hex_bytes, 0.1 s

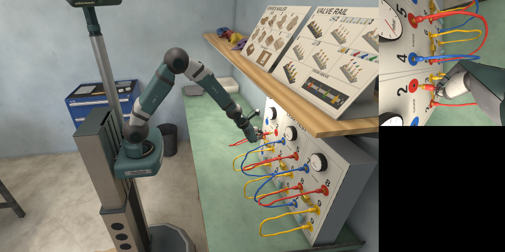R 340 616 895, 73 38 56, -3 84 -54, 0, tips 16 35 125, 16 53 126, 6 45 63. Base. Camera 909, -3 52 86, 100 6 0

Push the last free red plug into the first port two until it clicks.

82380581E7EA7CF7D9FFF800800800800800800800800800800800800
